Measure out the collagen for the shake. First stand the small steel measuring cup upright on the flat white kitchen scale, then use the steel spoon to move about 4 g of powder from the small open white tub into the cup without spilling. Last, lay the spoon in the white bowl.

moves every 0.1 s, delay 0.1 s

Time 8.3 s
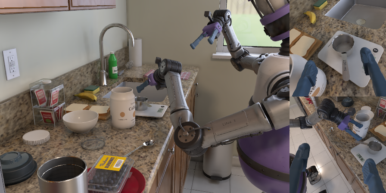C518 R565546588444554438444531577100e636578654 L503590567457557570585500553085e539605463

L482476477500483500500
L472484471500485500505
L465491467500487500500
L465495469500489500500
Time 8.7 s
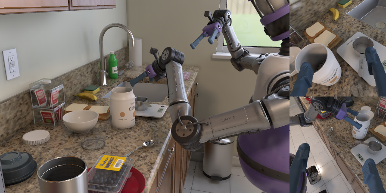C518 R565546588444554438444531577100e636578654 L494581555441557557570500572098e536600463

L474498477499492500500e494492486
L483498485499495500500e494490486
L491499492500497500500e496492491
hold
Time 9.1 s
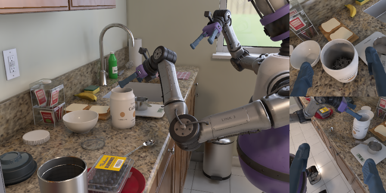C518 R565546588444554438444531577100e636578654 L484579546436558550562500579098e534596456

hold
hold
L496506504
L491513507
L487518509
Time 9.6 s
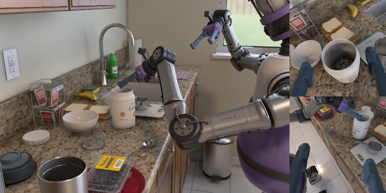C518 R565546588444554438444530577100e636578654 L483580546435558550561500579098e534596456

L487519510
L489517509
L491514507
L492512506
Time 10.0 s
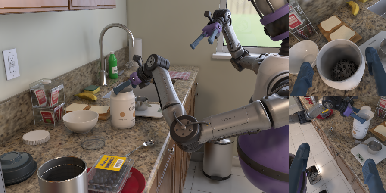C518 R565546588444555438445530577100e636578654 L477588550436558550561500579098e535598458

L493510505
L496506503
hold
hold
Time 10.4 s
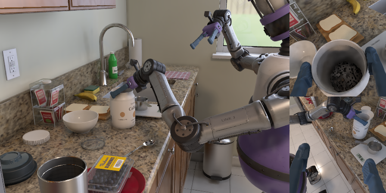C518 R565546588444555438444530577100e636578654 L474593553436558550561500579098e535599459

L501499500500500500460
L500500500500500500460
L500500500500500500460
L500500500500500500460
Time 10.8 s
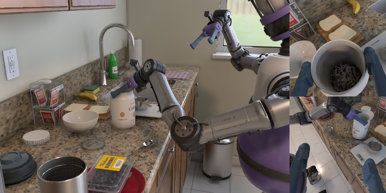C518 R565546588444554438444530577100e636578654 L474593553436558550561500579094e535599459

L500499500500500501490
L500496500500500501490
L500493500500500500490
L500491500
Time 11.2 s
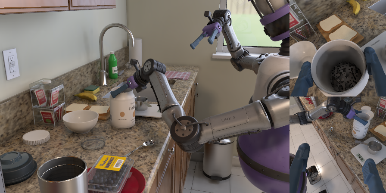C518 R565546588444555438444531577100e636578654 L474592553435557550561500579094e535599459

L500492500
L500494500
hold
hold
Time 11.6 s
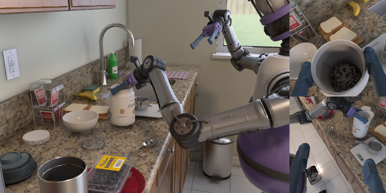C518 R565546588444554438444531577100e636578654 L474589553435558550561500579094e535597460

L501500500
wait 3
L504499496
L509499491
L515500485
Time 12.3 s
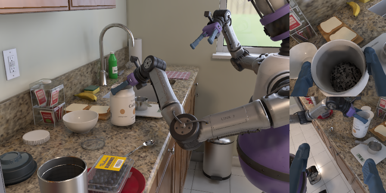C518 R565546588444554438444531577100e636578654 L475589552435558550561500579094e535597459

L519500481
L522499479
L524500478
L524500477
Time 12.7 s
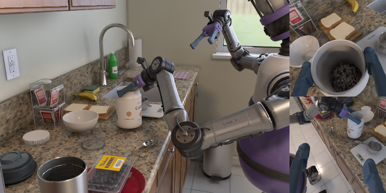C518 R565546588444554438444531577100e636578654 L483589544435557550561500579094e535601451

L522500478
L517502483
L512505488
L506507494
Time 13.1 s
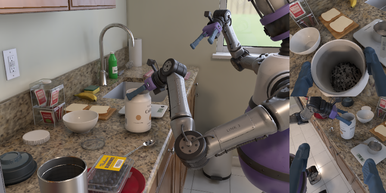C518 R565546588444554438444531577100e636578654 L493590535435557550561500579094e537605443

L502508498
hold
L500501500500500500510
hold
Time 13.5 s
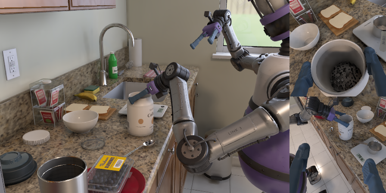C518 R565546588444555438444531577100e636578654 L494593534435557550561500579094e538607441

hold
hold
L500501500
hold
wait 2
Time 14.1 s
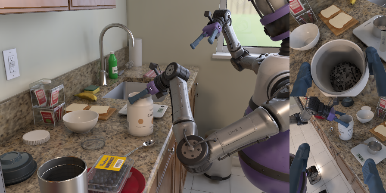C518 R565546588444554438444530577100e636578654 L494593534435557550561500579100e538607441

L504494497
L510486492
L515477487500501500500
L517472484500502500495e496491496
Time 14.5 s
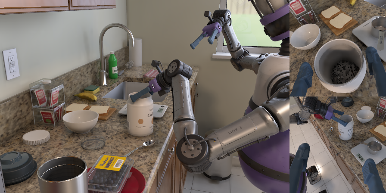C518 R565546588444554438444531577100e636578654 L497588531435557550561500579100e538606440

L510478480500507500500
L501487478499513500493
L495495478500517500500
L491500479500518499494
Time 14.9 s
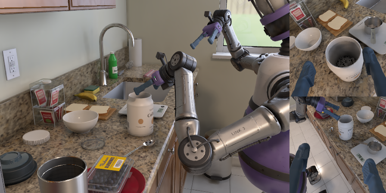C518 R565546588444554438444531577100e636578654 L501580522443557559572501569090e537603433

L490501480500517500500
L490501481500517500495
L490502481500518500500
L490503481501517500494
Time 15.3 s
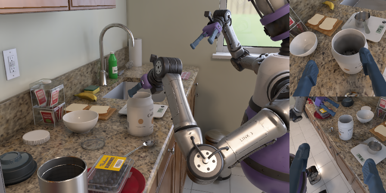C518 R565546588444554438444531577100e636578654 L496581513461558572588500547079e541603421

L492505482500517500500
L493507483500517500495
L493508484500518500500
L494509485500518500494
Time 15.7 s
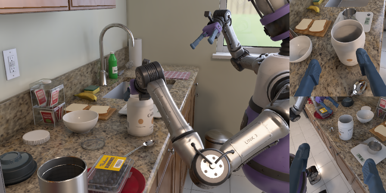C518 R565546588444554438444530577100e636578654 L493583505482557580598500522068e543603415

L496511486500517500500
L496513487500517500494
L497514487500517500500
L498515488500517501494
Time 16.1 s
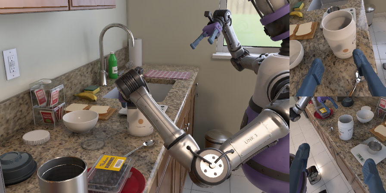C518 R565546588444554438444530577100e636578654 L491588499504557582600500495057e543603416

L498517489500518501500
L499519490499518500494
L500520490499517500500
L500519490500517500495
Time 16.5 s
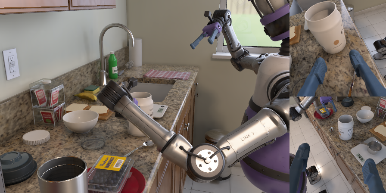C518 R565546588444555438444530577100e636578654 L490596494526557578595500468045e540601419

L500519490500517500500e492488507
L499520490499517500494e491484507
L499520489499517501500e491485511
L500519490500517501495e491485513
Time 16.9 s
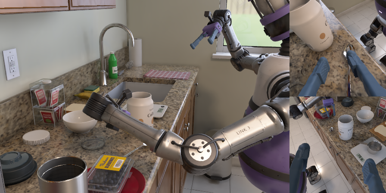C518 R565546588444555438445531577100e636578654 L490606489548557566581500441034e536595425

L500517491500515500500e491483512
L499514493499513500500e493482512
L499508495499507501500e495488506
hold
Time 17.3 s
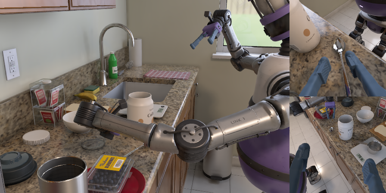C518 R565546588444555438445530577100e636578654 L490612486560557557569500428029e533590429

hold
L500500500500500500500
hold
L500501501
L501506501
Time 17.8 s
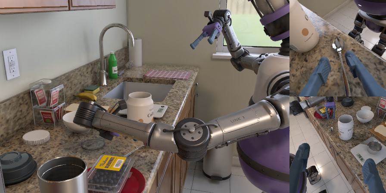C518 R565546588444554438444531577100e636578654 L490612485560557556569500427029e533589429

L502513501e501501496
L503521501
L503525501
L502523501
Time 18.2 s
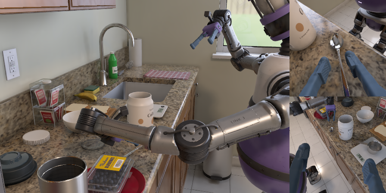C518 R565546588444554438444530577100e637578654 L491619486560557556568500427029e533590428

L501518501
L500514501
L500510500
L500505500
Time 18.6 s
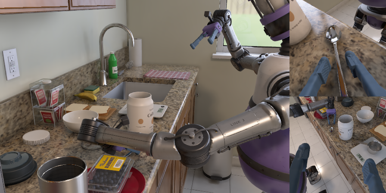C518 R565546588444555438444530577100e637578654 L492627486560557556569500427029e534593429

L500502500
hold
L500500500500500500470
hold
hold
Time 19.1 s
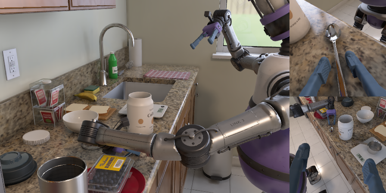C518 R565546588444554438444530577100e637578654 L492628486560557556569500427029e534594429

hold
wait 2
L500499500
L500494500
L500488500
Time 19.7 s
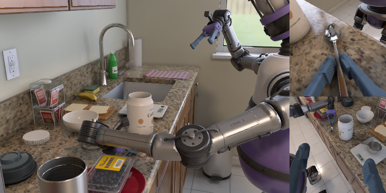C518 R565546588444554438444531577100e637578654 L492628486560557556569500427007e534594429

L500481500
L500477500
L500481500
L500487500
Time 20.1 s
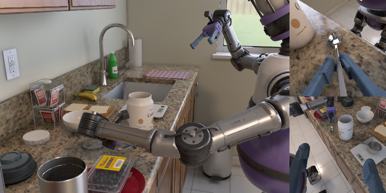C518 R565546588444554438444530577100e637578654 L492620486559557556569500427008e534591428

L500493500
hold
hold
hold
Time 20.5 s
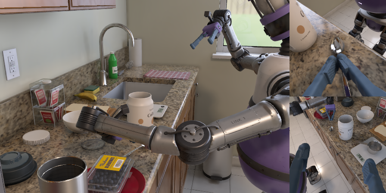C518 R565546588444554438444531577100e637578654 L492616486560557556569500427000e534590427

hold
L500500500500500500530
hold
hold
